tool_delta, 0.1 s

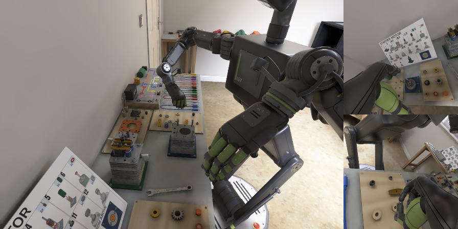R 51 584 921, 2 100 -5, 68 -5 -73, 0, tips 18 35 106, 20 54 108, 6 44 67, -10 41 60, -21 40 54. L 134 312 293, 0 100 0, 94 0 34, 96, tips 15 12 123, 21 -106 124, 4 -106 125, -13 -107 122, -28 -104 102. Base. Camera 652, 1 56 83, 100 -2 0

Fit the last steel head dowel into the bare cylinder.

R474536485498497502500t500502499i500498499m500500500r500500500l500500499 L500499500500500500500 B500500500
